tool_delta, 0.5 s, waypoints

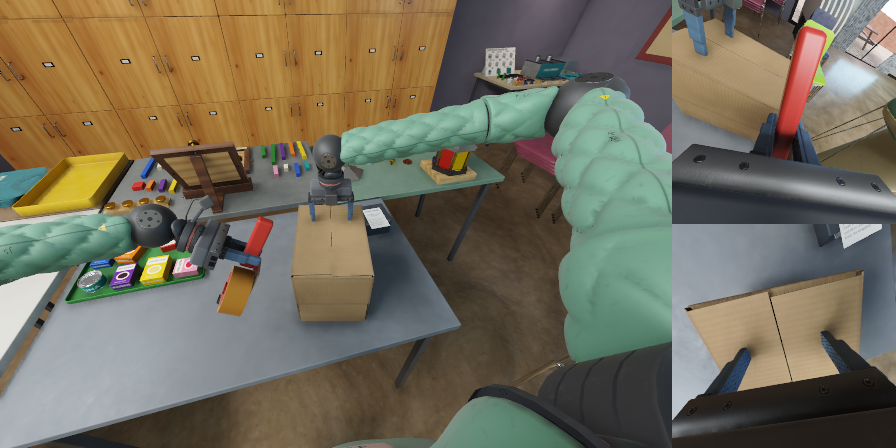R -13 506 576, 0 100 0, 100 0 4, 98. L -184 451 374, 87 50 4, 16 -20 -97, 22. Base. Camera 751, 0 68 73, 100 0 0

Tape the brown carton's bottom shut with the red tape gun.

R500500506500500500501 L580584548493530503478 B500500500
